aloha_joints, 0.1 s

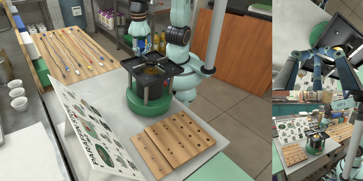R joints -16 -11 113 2 67 -74, 315 107 238, -1 8 -100, 1 100 8, 5, tips 0 -8 145, 10 5 146, -10 5 146. Torso joints 216. Base. Camera 740 706 627, -43 -64 -64, -83 56 0
[-0.286, -0.192, 1.981, 0.031, 1.170, -1.290, 0.03, 0.000, -0.008, 0.145, 0.010, 0.005, 0.146, -0.010, 0.005, 0.146, 0.216, 0.000, 0.000, 0.000]

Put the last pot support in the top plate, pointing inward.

[-0.286, -0.194, 1.978, 0.031, 1.175, -1.290, 0.06, 0.000, -0.011, 0.145, 0.013, 0.007, 0.146, -0.013, 0.006, 0.146, 0.216, 0.000, 0.000, 0.000]
